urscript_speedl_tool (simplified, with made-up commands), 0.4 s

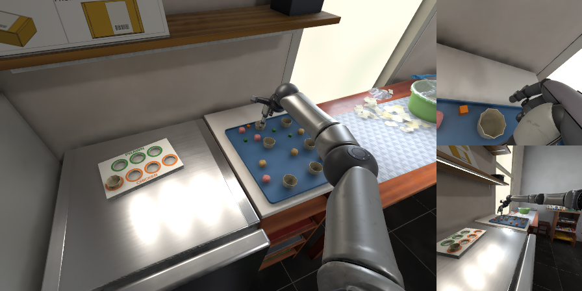R 172 497 650, -25 97 6, 25 1 97, 52, tips 12 -5 104, 12 83 105, 5 37 62, -9 34 55. Base. Camera 566, 0 71 71, 100 0 0

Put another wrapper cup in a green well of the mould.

speedl(in_tool([-0.004, 0.003, 0.000, -0.01, 0.01, 0.01]), a=5)
rq_move(91)
set_thumb([0.000, 0.000, 0.000])
set_index([0.000, 0.000, 0.000])
set_middle([0.000, 0.000, 0.000])
set_ring([0.000, 0.000, 0.000])
set_base([0.000, 0.000, 0.000])
